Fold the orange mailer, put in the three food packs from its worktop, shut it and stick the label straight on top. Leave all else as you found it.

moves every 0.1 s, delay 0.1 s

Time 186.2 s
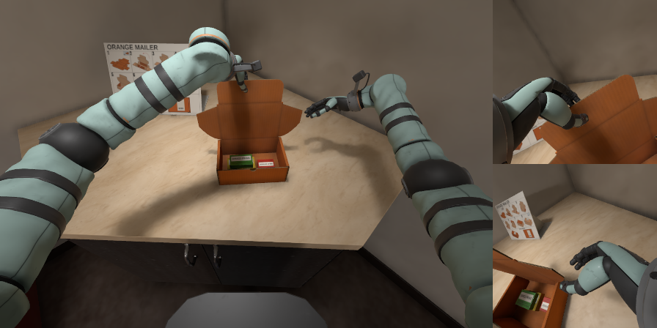C548 R551587388413544476494538592035t513516604i518563605m503563605e586569303 L496561385532589532506532405021t513478604i518445605m503445605e424555310 E500545

Li500504500m500505500
Lt500496500i500505500m500505500
Lt500496500i500505500m500505500
Lt500496500i500505500m500505500
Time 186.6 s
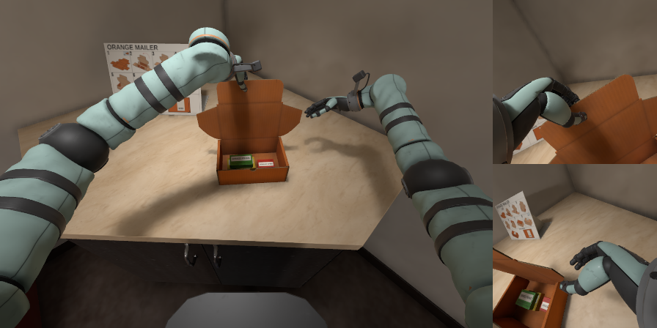C548 R551588388413544476494538592035t513516604i518563605m503563605e585569303 L496561385532589532506532405011t513474604i518450605m503451605e424555310 E500545

Lt500496500i500505500m500505500
Lt500496500i500505500m500505500
Lt500496500i500504500m500503500
Lt500497499i500503499m500501499
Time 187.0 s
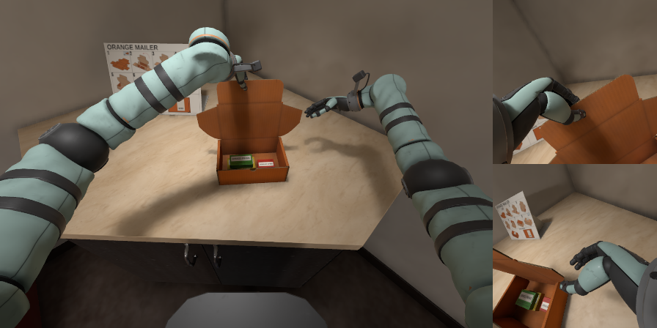C548 R551588388413544476494538592035t513516604i518563605m503563605e585569303 L496561385532589532506532405002t513470604i518455606m503456605e424555310 E500545

L499499495504500500500t501489496i499508496m500503498
L500501489512499501500t502482493i499512494m501505497
R499498498 L500502485518499501500t502481492i499512494m501506497
L500503484519500501500i499513494
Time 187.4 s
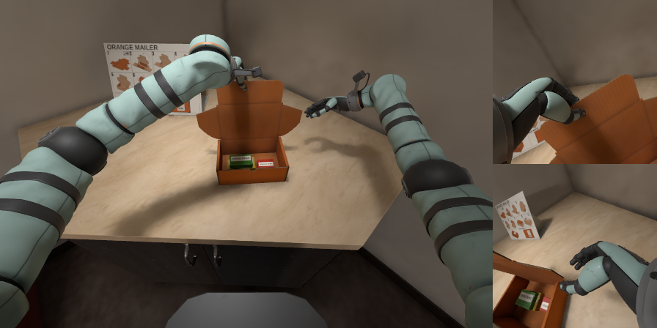C548 R551588388413544476494538592035t513516604i518563605m503563605e585569303 L496561382531585543507543410000t513468604i518456605m504457605e421559309 E500545

L500504484519501501500i498514494m500507497e489519493
L501506485519500501500e490519493
L501509486519500502500
L502511488520500502500
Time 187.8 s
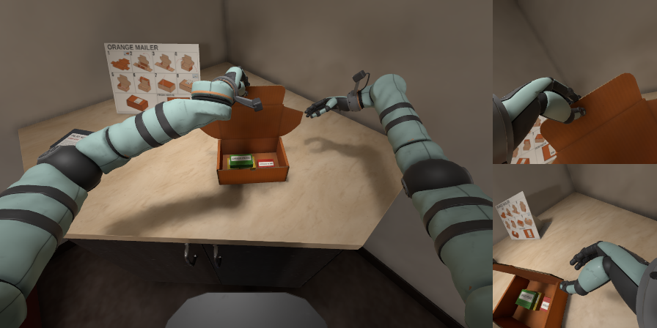C548 R551587388413544476494538592035t513516604i518563605m503563605e586569304 L497562378530572563506564424000t515468604i523456605m504458605e417565307 E500545

L502513490520500501500
L502515491519501501500
L502517493519500502500t498483493i493515493e498519491
L501518493519500502500e499517491
